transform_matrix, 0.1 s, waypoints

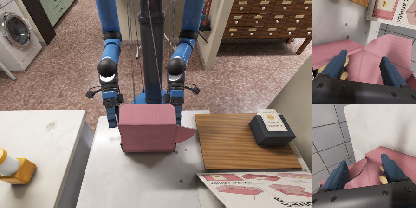R 623 -144 128, 80 13 -58, -58 -6 -82, 75. L 618 94 123, 82 -3 -57, 57 -1 82, 75. Base. Camera 972 16 673, -63 0 -77, 1 100 -1
right matrix: 0.143 -0.576 0.805 0.623 -0.989 -0.060 0.133 -0.144 -0.028 -0.815 -0.578 0.128; gripper: 0.075
left matrix: 0.028 0.573 0.819 0.618 1.000 -0.006 -0.030 0.094 -0.012 0.820 -0.573 0.123; gripper: 0.075
base: 0.000 0.000 0.000

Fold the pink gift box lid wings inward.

right matrix: 0.065 -0.575 0.816 0.621 -0.998 -0.028 0.059 -0.130 -0.011 -0.818 -0.575 0.128
left matrix: 0.027 0.577 0.816 0.618 1.000 -0.009 -0.027 0.094 -0.008 0.817 -0.577 0.120
